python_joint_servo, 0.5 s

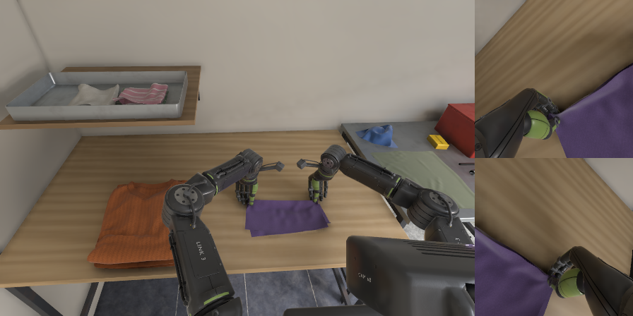R joints 87 21 -87 64 79 -82 43, 582 -114 24, -44 -1 -90, 90 0 -44, 0, tips 16 44 123, 21 58 126, 4 54 124, -13 50 122, -28 52 110. L joints 98 24 -108 70 93 -71 46, 574 135 24, -43 0 -90, -90 -2 43, 0, tips 17 -47 121, 23 -58 125, 5 -56 124, -13 -52 122, -28 -54 109. Torso joints 304. Base. Camera -49 228 777, 76 -5 -65, -5 -100 1
right.servo_j([1.519, 0.365, -1.522, 1.121, 1.377, -1.439, 0.758])
right.gripper.move(0.000)
right.move_thumb(0.016, 0.044, 0.123)
right.move_index(0.021, 0.058, 0.126)
right.move_middle(0.004, 0.054, 0.124)
right.move_ring(-0.013, 0.050, 0.122)
right.move_little(-0.028, 0.052, 0.110)
left.servo_j([1.717, 0.420, -1.891, 1.216, 1.631, -1.236, 0.810])
left.gripper.move(0.000)
left.move_thumb(0.017, -0.047, 0.121)
left.move_index(0.023, -0.058, 0.125)
left.move_middle(0.005, -0.056, 0.124)
left.move_ring(-0.013, -0.052, 0.122)
left.move_little(-0.028, -0.054, 0.109)
torso.move(0.304)
base.move(0.000, 0.000, 0.000)

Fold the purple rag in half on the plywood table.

right.servo_j([1.515, 0.353, -1.521, 1.091, 1.379, -1.437, 0.736])
right.move_thumb(0.019, 0.069, 0.110)
right.move_index(0.020, 0.038, 0.118)
right.move_middle(0.005, 0.048, 0.121)
left.servo_j([1.709, 0.409, -1.887, 1.188, 1.635, -1.240, 0.795])
left.move_thumb(0.019, -0.067, 0.111)
left.move_index(0.020, -0.041, 0.118)
left.move_middle(0.005, -0.050, 0.122)
